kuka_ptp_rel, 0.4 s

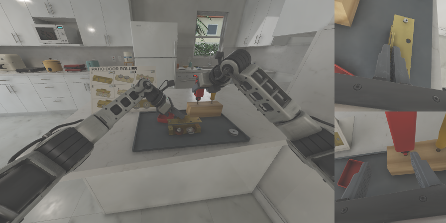R joints 72 40 -40 98 -135 85 32, 615 -239 194, 80 6 -59, 7 -100 0, 63. L joints 78 -3 -54 47 -88 73 -50, 564 -138 88, -1 -76 -65, -100 1 0, 4. Torso joints 362. Base. Camera 130 -13 348, 87 -12 -47, -14 -99 0

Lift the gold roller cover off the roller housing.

R: PTP_REL {A1 -9.31, A2 4.51, A3 1.70, A4 14.77, A5 8.70, A6 -4.12, A7 -3.39}
R: GRIP(58.9)
L: PTP_REL {A1 -1.77, A2 11.29, A3 5.03, A4 10.80, A5 1.22, A6 7.33, A7 1.32}
L: GRIP(0.0)
SET_torso({t1 0.8})
